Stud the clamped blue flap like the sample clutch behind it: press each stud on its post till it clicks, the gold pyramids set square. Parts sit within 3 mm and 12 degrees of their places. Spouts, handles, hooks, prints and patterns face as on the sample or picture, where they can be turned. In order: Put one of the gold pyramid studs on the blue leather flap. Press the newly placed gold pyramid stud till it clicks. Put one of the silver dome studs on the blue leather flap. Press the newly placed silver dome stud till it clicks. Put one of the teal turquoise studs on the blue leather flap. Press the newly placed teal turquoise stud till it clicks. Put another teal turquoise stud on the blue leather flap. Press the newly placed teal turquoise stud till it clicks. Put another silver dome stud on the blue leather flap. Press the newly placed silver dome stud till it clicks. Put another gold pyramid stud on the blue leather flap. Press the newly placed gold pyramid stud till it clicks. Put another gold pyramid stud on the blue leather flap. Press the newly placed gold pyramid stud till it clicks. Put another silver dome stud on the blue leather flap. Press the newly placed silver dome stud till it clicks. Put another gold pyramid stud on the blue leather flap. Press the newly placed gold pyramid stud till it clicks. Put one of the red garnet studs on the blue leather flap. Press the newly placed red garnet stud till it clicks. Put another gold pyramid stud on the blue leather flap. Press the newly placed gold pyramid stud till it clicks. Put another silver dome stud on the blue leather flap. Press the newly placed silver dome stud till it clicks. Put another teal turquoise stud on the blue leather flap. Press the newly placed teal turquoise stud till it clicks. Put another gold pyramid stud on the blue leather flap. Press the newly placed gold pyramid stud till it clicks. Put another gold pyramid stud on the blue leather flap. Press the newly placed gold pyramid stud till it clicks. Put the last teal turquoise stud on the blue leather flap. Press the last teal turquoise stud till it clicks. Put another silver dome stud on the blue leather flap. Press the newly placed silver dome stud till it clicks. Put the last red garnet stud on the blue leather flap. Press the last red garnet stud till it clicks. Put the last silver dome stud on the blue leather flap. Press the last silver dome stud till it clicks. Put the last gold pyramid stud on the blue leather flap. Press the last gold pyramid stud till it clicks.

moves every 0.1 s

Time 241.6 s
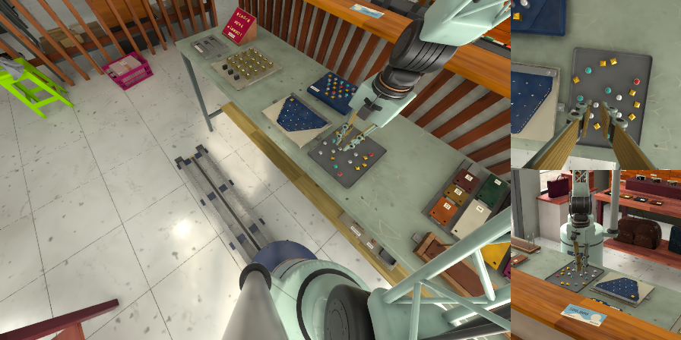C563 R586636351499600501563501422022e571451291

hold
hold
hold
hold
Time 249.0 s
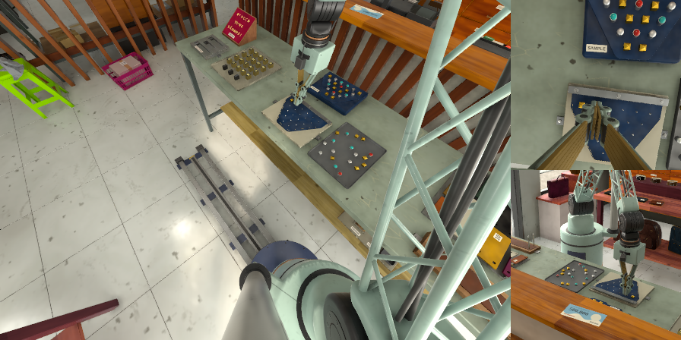C563 R547638412500600500563501422000e550473327

R501522500
R501523500
hold
hold
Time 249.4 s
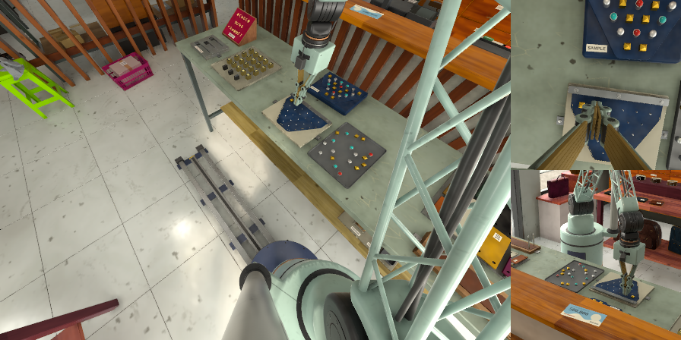C563 R547638413499600501563501422000e550473327

R500525500
R500526500
R500527500
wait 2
R501509500
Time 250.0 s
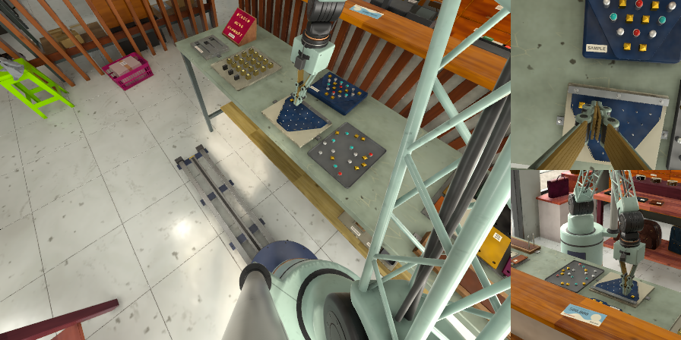C563 R547638413500600501563501422000e550473327

R502492499499500499516
R508484493
R516481486
R527487479
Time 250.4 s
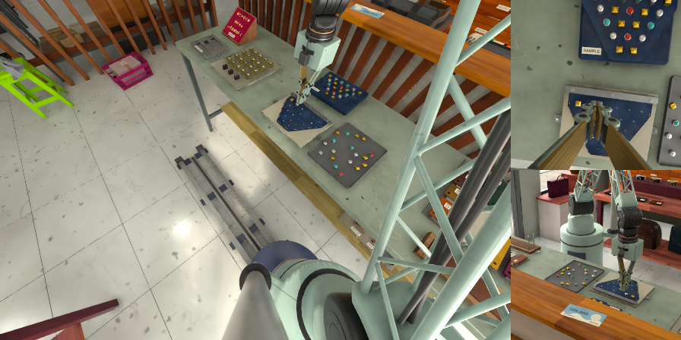C563 R551633409501600500563500422007e551469322

R535491472
R539494468
R541497465
R542500465499500500500
